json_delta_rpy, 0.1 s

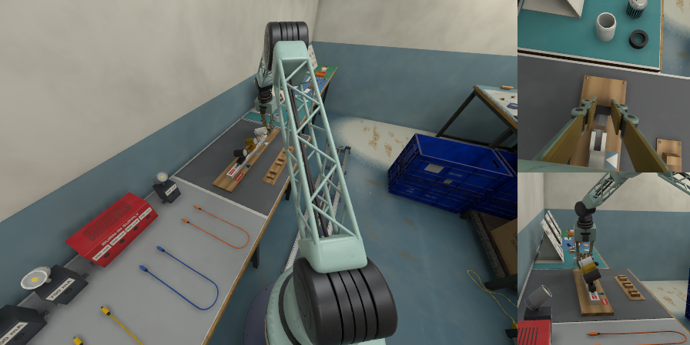R 966 -494 58, 12 -23 -97, -86 -51 2, 35. Base. Head -32 45. Camera 49 166 716, 60 -38 -70, -53 -85 0

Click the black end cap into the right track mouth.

{"arm": {"grip": 0.00}}
